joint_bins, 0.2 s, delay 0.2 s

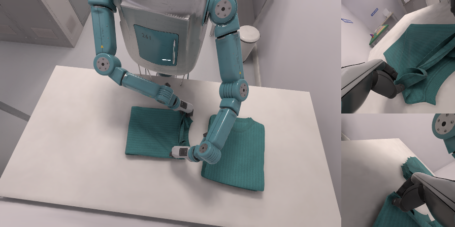R joints 59 -8 -93 75 64 -47 -16, 305 202 32, 0 0 -100, -13 99 0, 0, tips 14 40 123, 17 56 124, 4 54 124. L joints 47 31 -38 61 80 -73 -73, 527 235 36, 0 0 -100, -19 98 0, 1, tips 16 -41 122, 21 -57 125, 4 -57 125. Torso joints 354. Base. Camera 672 225 860, -38 -11 -92, -29 96 1

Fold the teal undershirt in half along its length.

132 134 131 139 129 123 132 0 128 128 128 128 128 128 129 127 128 130 128 128 135 127 125 137 0 128 128 128 128 128 128 128 128 128 128 128 128 128
